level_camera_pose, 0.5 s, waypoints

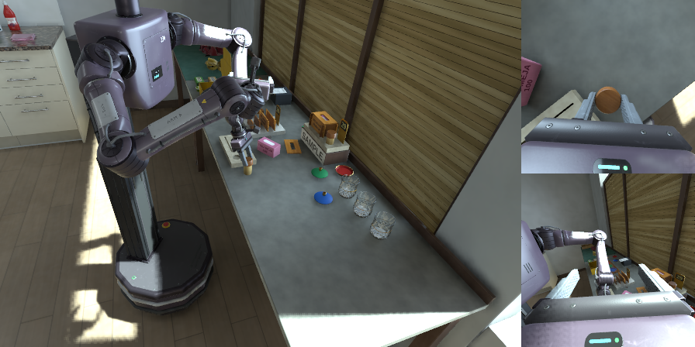R -12 365 953, 0 7 100, 100 6 -1, 110. L -13 819 1147, 30 94 -13, -40 0 -92, 45. Base. Camera 1691, 3 61 79, 100 -6 0
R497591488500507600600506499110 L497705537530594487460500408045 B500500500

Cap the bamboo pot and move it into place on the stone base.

L497706537522597490460500408035
